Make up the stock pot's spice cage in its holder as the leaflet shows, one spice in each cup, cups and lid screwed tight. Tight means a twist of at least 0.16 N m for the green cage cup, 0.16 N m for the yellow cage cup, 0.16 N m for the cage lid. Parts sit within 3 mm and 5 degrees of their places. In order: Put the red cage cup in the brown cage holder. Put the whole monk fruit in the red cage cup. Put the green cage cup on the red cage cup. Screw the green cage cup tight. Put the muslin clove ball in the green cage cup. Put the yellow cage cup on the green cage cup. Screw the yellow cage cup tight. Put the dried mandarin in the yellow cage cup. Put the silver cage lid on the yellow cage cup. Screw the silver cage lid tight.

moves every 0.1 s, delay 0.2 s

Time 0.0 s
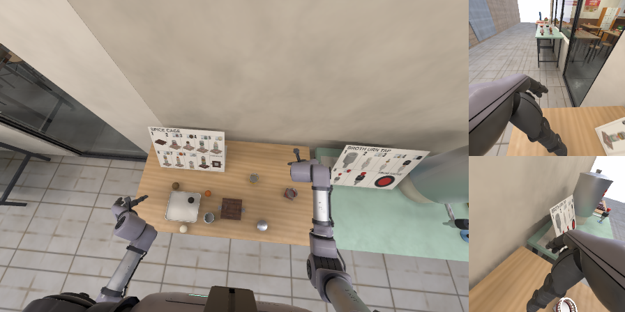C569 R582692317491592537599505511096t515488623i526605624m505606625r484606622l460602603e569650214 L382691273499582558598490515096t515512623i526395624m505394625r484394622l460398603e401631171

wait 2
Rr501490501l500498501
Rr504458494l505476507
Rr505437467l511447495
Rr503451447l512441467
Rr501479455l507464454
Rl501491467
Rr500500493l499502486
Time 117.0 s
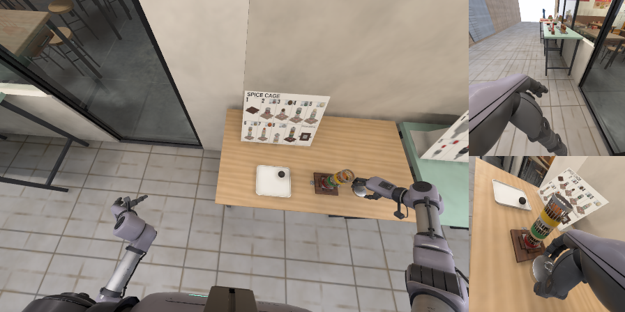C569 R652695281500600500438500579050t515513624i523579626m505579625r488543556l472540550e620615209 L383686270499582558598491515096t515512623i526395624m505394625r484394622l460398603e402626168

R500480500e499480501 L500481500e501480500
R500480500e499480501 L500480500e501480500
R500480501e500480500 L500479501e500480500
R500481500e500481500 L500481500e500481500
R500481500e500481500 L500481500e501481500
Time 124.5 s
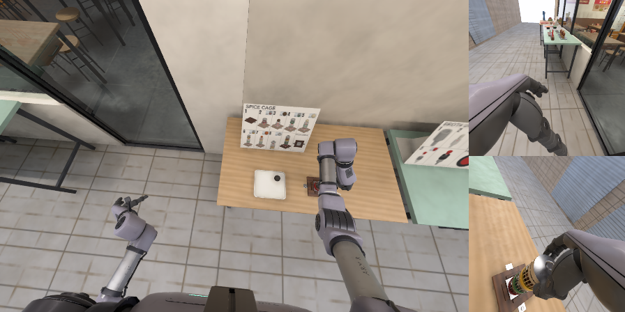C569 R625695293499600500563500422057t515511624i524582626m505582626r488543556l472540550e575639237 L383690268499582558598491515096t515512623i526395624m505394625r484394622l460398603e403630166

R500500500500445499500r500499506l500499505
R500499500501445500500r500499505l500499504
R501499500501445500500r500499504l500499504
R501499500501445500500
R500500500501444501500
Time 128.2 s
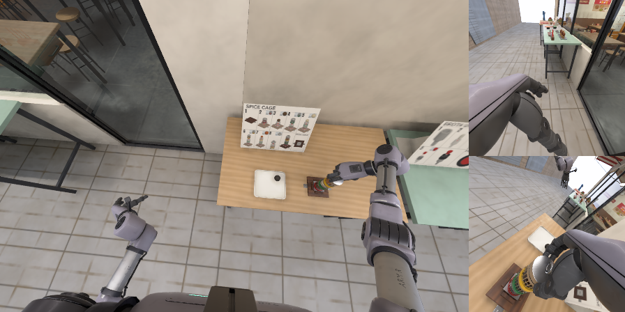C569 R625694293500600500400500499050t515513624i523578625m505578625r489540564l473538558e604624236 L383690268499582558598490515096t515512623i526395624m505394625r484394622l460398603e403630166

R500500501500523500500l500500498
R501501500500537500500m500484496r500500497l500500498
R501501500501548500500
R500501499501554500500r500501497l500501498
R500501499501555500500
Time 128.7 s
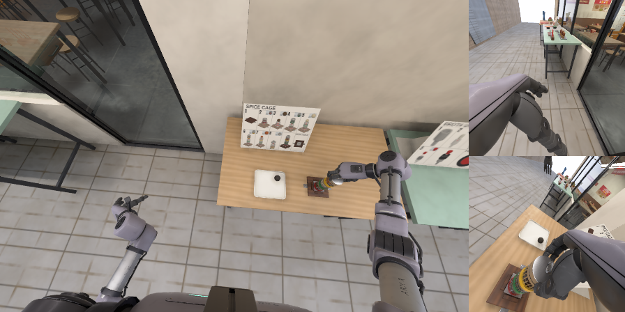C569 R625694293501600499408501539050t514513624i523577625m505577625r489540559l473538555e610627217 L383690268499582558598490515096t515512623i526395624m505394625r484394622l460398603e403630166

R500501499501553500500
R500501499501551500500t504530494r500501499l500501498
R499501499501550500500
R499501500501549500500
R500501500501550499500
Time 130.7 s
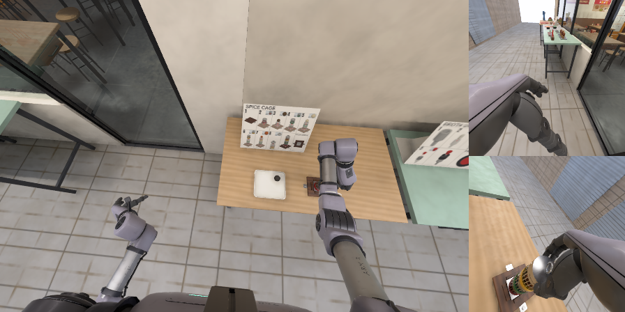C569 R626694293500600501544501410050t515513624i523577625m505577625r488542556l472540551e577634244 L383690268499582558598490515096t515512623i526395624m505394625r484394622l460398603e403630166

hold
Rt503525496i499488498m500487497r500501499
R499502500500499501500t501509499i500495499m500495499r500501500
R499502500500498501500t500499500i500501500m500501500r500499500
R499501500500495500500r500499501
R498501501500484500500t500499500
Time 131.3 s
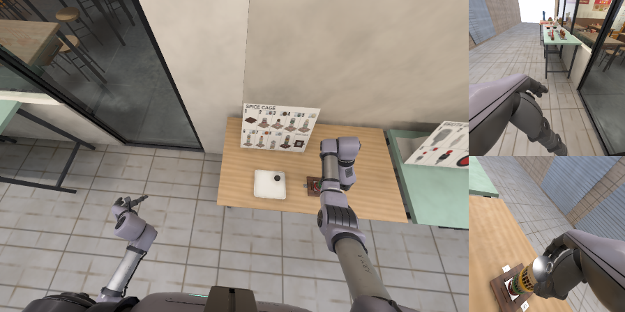C569 R626694293500600500539500408051t515512624i523578625m505578625r488543556l472540551e578633245 L383690268499582558598490515096t515512623i526395624m505394625r484394622l460398603e403630166

R499501501500471500500i500501500m500501500
R500501500500458500500t500498500i500502500m500502500
R500501500500449500500t500495500i501506500m500507500r500499502l500499502
R500500500500445500500t500496500i501506500r500499505l500499504
R500500500501444499500t500499500r500499505l500499505
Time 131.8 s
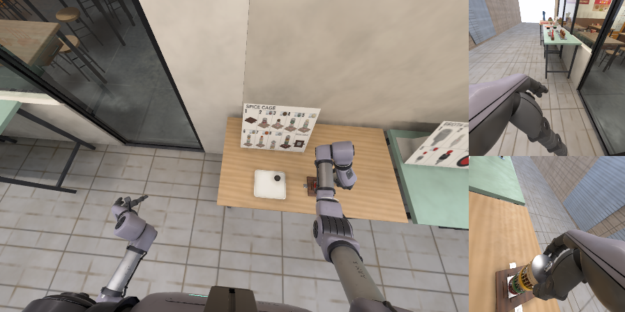C569 R626695293499600500579501439057t515509624i524581625m505581625r488542557l472540551e574642230 L383690268499582558598490515096t515512623i526395624m505394625r484394622l460398603e403630166

R501499500501444499500i500501500r500499506l500499505
R500500499501444500500l500499504
R500499500501444500500t500501500r500500503
R500499500501445500500
R500499501501445501500r500500501
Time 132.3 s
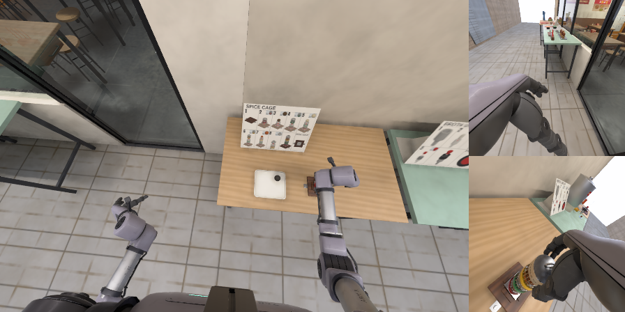C569 R625695293500600499592500539064t515507624i524586625m505586625r489540565l473538559e582646202 L383690268499582558598490515096t515512623i526395624m505394625r484394622l460398603e403630166

R500499500501445501500
R501499500501447501500
R501499500501448501500
R501499500500450501500
R501499500500452501500
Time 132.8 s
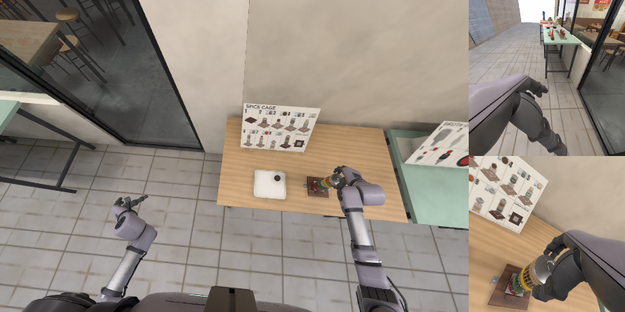C569 R625695293501600499514501599064t515507624i524586625m505586625r489540566l473538559e604633192 L383690268499582558598490515096t515512623i526395624m505394625r484394622l460398603e403629166

R501498501500450502500
R501498501500448502500
R500498501500447502500
R500499501500446501500
R500498501499448501500
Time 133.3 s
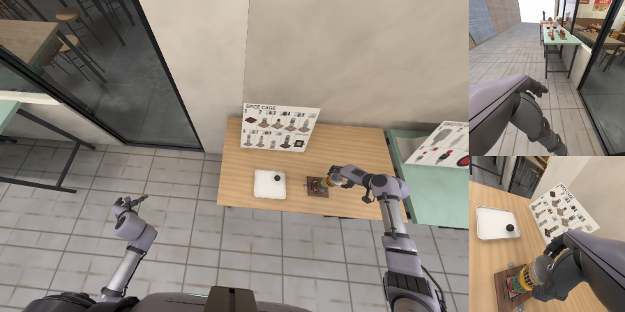C569 R625695293502600500434501575063t515508624i524586625m505586625r489540566l473538559e612627205 L383690268499582558598490515096t515512623i526395624m505394625r484394622l460398603e403630166

R499498501499457501500
R498498500498471501500
R499499499498486500500
hold
hold
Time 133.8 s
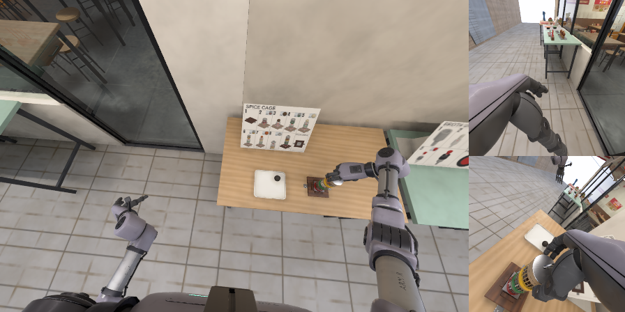C569 R625695293500600501400500503063t515508624i524586625m505586625r489540566l473538559e604624234 L383690268499582558598491515096t515512623i526395624m505394625r484394622l460398603e403630166

R499499500
hold
R500500500
Rt500503500i500496500m500497500
Rt500505500i499495500m500495500
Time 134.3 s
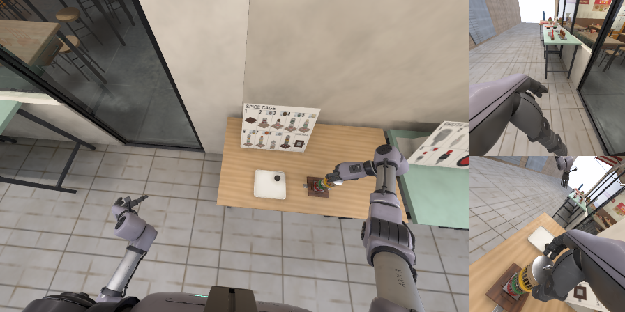C569 R625694293500600500400500499063t515508624i524586625m505586625r489540566l473538559e603624236 L383690268499582558598490515096t515512623i526395624m505394625r484394622l460398603e403630166

Rt500505500i499495500m500495500
Rt500499500i500495500m500495500
Rt500499500i500495500m500495500
Ri500495500m500495500
Ri500501500m500498500
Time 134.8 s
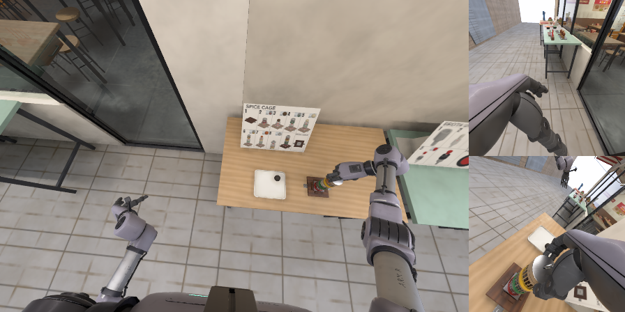C569 R625694293500600500400500499055t515510624i523580625m505579625r489540566l473538559e603624236 L383690268499582558598490515096t515512623i526395624m505394625r484394622l460398603e403630166

Rt501511500i500497500m500497499r500500499
Rt501523498i499491499m500492498r500500497l500500498
Rt502531495i499485498m500486496
R500500500500506500500t502529494r500500497l500500497
R500500500500519500500t503530494i499483497m500484496r500500497
R500501500500534500500l500500498
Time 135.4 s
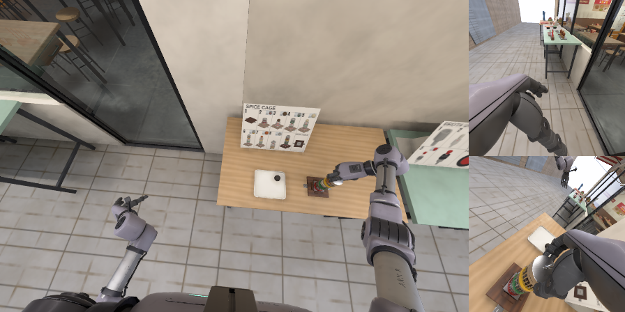C569 R625694293500600500400500501050t514512625i523578625m505577625r489540563l473538557e604624234 L383690268499582558598490515096t515512623i526395624m505394625r484394622l460398603e403630166

R501501499500547500500r500500497l500500498
R501501499501553500500
R500501499501555501500r500501497l500501498
R499501499501553501500
R500501499501551500500
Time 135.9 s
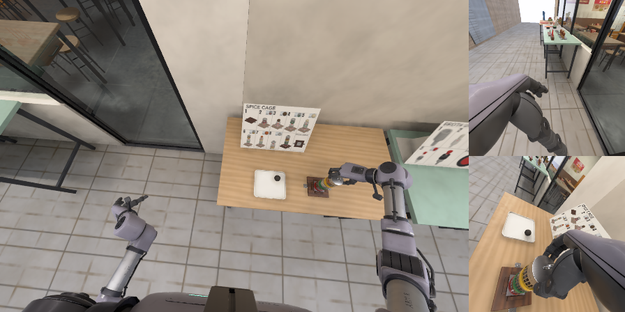C569 R626694293501600499422502563050t514513625i523578625m505577625r489540559l473538554e611627211 L383690268499582558598490515096t515512623i526395624m505394625r484394622l460398603e403630166

R499501499501550499500r500501499l500501498
R499501500501548499500
R499502500501550500500
R500502500500551500500i499484497r500501499l500501499
R500502499499553499500
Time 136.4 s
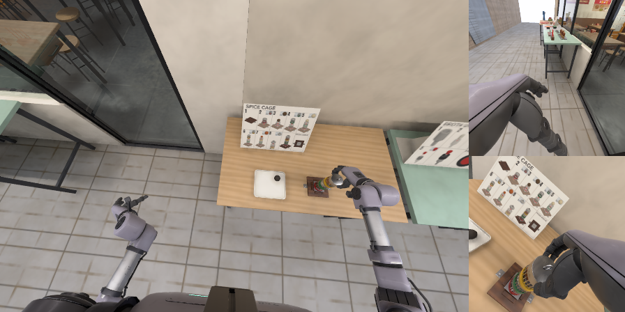C569 R625694293499600500516501599050t514512625i523578625m505577625r488542557l472539551e601636191 L383690268499582558598490515096t515512623i526395624m505394625r484394622l460398603e403630166

R499502500499556499500
R499502500499557499500
R499502499499556499500
R499502499499558499500
R498502500499558499500
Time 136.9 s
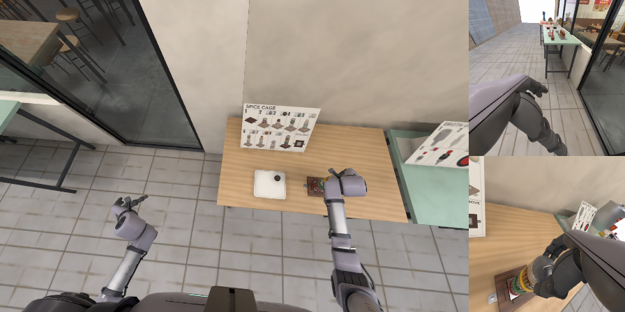C569 R626694293499600501593501538050t514513625i523578625m505577625r488543556l472540551e580647206 L383690268499582558598491515096t515512623i526395624m505394625r484394622l460398603e403630166

R498502500498556500500
R498502500498550500500
R498502500499541500500t506530493
R498501499499526500500
Rt510530494
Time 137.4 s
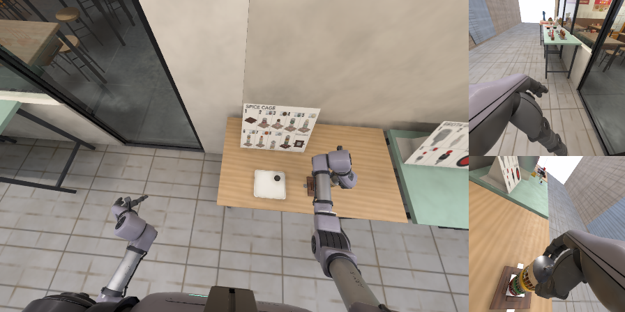C569 R626695293500600501586500449050t511513624i523577625m505578626r488543556l472540551e574643229 L383690269499582558598490515096t515512623i526395624m505394625r484394622l460398603e403630166

hold
Rt513530494m500484495
Rt512527495i499486498m500485496
Rt505512499i499494499m500493498
Rt499500500i500499500m500500501
Rt499500500i500501500m500501500
Rt500499500m500501500
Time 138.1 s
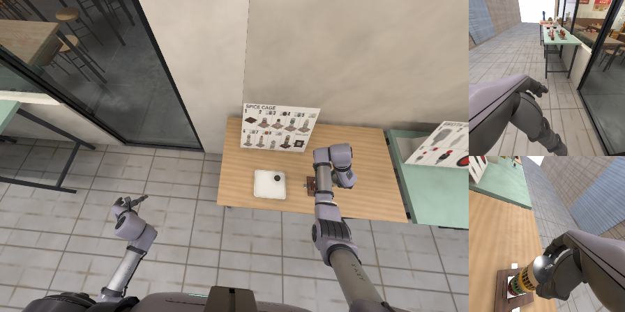C569 R626695293500600500574500432050t510512624i523577625m505577626r488543556l472540551e575640235 L383690268499582558598490515096t515512623i526395624m505394625r484394622l460398603e403630166

hold
R499500500500501500500t501498500i500501500m500502500
Rt501495500i500505500m500505500r500499502l500499501
R500500500t503494500i501509500m500509500r500499505l500499504
Rt504494500i501512499m500508499r500499505l501498506
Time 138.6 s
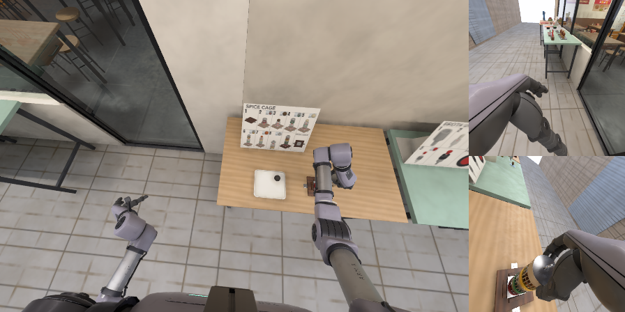C569 R625695293500600500572500431058t509509624i524582625m505582626r488542556l472540551e575640236 L383690268499582558598490515096t515512623i526395624m505394625r484394622l460398603e403630166

Rt504497500i501506499r500499506l501498506
Ri500501500r500499505l500499504
Rt502500500r500499504l500500503
hold
R500499500
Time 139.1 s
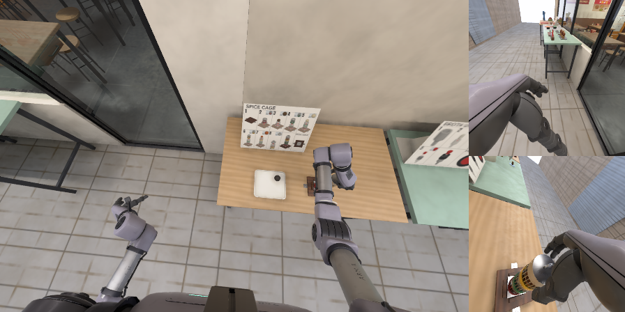C569 R625695293500600500572500431071t514504624i524590625m505590625r489540564l473538558e575640236 L383690268499582558598490515096t515512623i526395624m505394625r484394622l460398603e403630166

Rr500500501
R500499500
R500492500
R500482500
R500473495505493496500
R498469488513484490500
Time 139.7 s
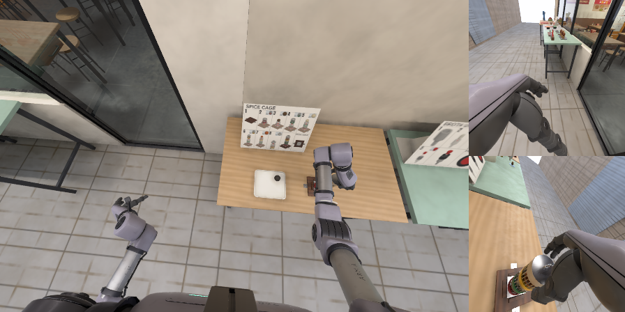C569 R625692293500600500572500431071t515504624i524590625m505590625r489540566l473538559e575640235 L383690268499582558598490515096t515512623i526395624m505394625r484394622l460398603e403630166

R497471480519477487500
R498473476525471486500
R500474475529468487500
R500476476529470491500
R500477479528472494500
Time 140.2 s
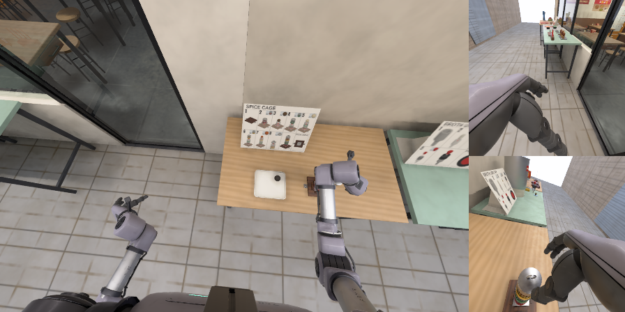C569 R625676286513592536593500464071t515504624i524590625m505590625r489540566l473538559e580647193 L383690269499582558598490515096t515512623i526395624m505394625r484394622l460398603e403630166

R499481483525475497500
R498488487518481501500
R498494494510489502500
R499498499504495501500
hold
